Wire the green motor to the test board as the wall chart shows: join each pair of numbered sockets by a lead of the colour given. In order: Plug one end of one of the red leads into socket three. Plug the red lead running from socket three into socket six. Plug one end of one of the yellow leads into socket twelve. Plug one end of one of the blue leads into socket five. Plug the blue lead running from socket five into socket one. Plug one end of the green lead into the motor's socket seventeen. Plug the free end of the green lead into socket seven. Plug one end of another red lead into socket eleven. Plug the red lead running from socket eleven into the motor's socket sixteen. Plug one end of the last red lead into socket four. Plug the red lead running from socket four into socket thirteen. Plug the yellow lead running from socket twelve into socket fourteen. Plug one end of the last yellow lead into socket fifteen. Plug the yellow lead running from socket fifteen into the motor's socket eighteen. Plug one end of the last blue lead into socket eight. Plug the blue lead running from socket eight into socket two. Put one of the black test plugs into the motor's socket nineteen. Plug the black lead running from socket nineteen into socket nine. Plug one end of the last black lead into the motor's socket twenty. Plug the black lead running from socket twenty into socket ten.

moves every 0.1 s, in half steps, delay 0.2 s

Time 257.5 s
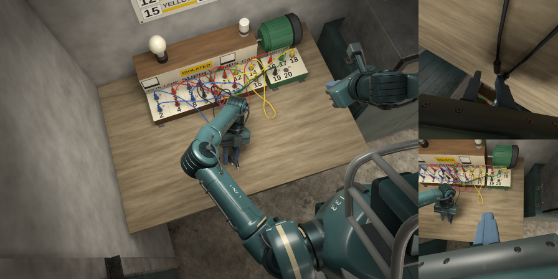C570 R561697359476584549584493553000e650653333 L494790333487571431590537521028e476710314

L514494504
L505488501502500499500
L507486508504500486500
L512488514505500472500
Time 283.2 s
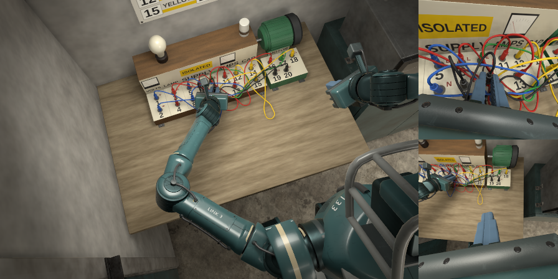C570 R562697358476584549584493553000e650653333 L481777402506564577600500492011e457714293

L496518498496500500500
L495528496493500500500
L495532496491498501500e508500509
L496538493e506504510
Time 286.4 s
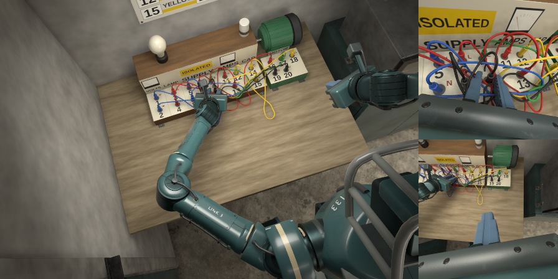C570 R561697359476584549584493553000e650653333 L480780402507564577600500491024e458714294

L499452450497500499500
L494426434494500501504
L493410432489500502500
L493410440485502502500
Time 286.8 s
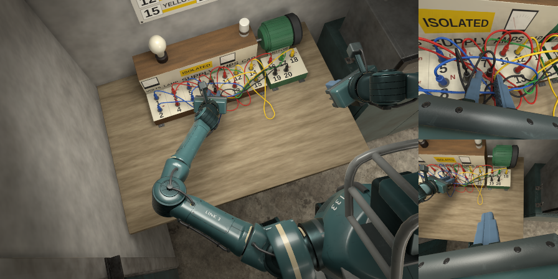C570 R561698359476584549584493553000e650653333 L480775396507565576600499491024e455711288

L498430457487502501500
L500454472
L500478488
hold
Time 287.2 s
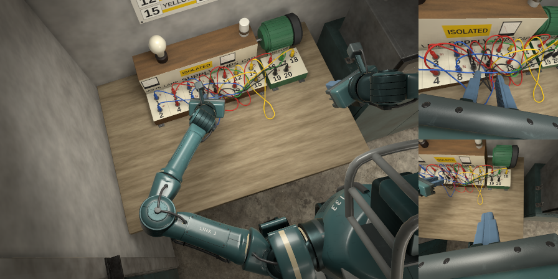C570 R561697359476584549584493553000e650653333 L479759384506570571600500491028e451703276

hold
hold
R500500500500500500528 L508484498
L522466494500496500500e504476500
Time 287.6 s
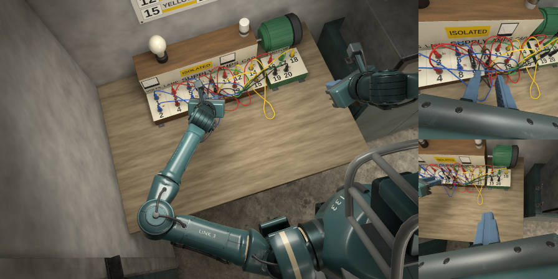C570 R561698359476584549584493553000e650653333 L479755382507571570600500491028e450702274

L549444488500488500500e508468507
L572432481501480502500e514460517
L586442478503478501500
L585460479503480501500
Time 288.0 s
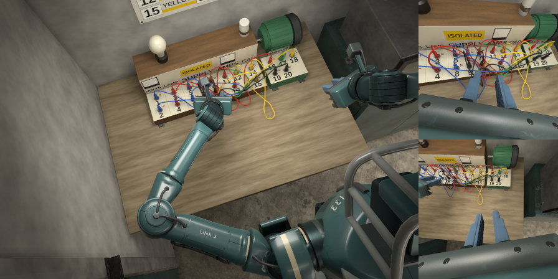C570 R561697359476584549584493553023e650653333 L486746380503571570600499497028e451698275

L566482482500486500500
L542492489500494500500
L520498495
hold
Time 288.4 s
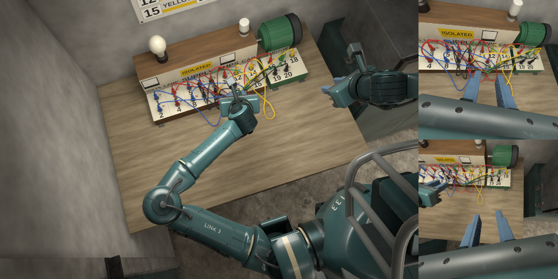C570 R562698359476584549584493553028e650653333 L502739376493570571600500509028e455691281

hold
hold
hold
hold
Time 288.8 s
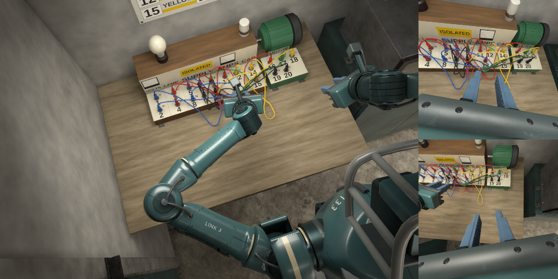C570 R561698359476584549584493553028e650653333 L503738376493570571600500509028e456691283

hold
hold
hold
hold
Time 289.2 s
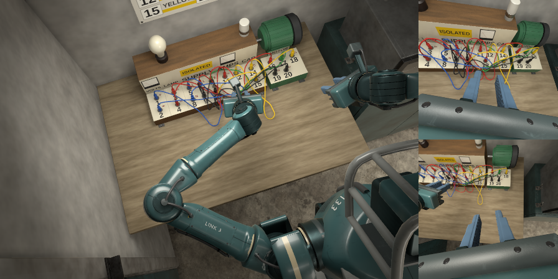C570 R561697359476584549584493553028e650653333 L503739376494570571600500509028e456691283

done
